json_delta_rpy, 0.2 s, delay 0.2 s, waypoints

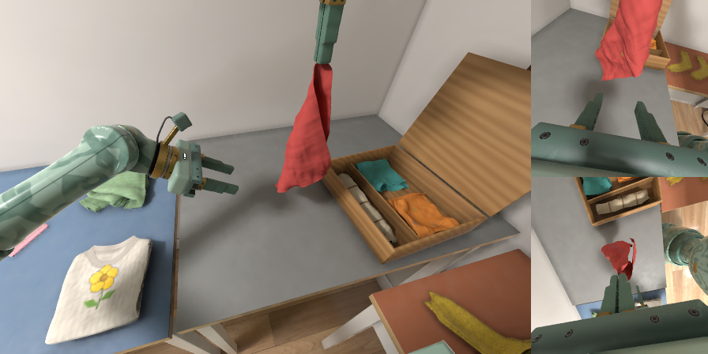R 509 -200 402, 0 -1 -100, -100 1 0, 2. L 505 -23 168, 0 -83 -56, -100 -1 1, 52. Base. Head -14 46. Camera 174 -20 503, 68 -17 -72, -25 -97 0

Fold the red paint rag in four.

{"right": {"rotation": {"roll": -0.1, "pitch": 0.0, "yaw": 0.1}, "grip": 0.00}, "left": {"position": {"x": 0.7, "y": -0.6, "z": -0.2}}, "base": {"forward": 0.0, "left": 0.1, "turn_left": 0.0}, "head": {"pan": 0.2, "tilt": 0.1}}
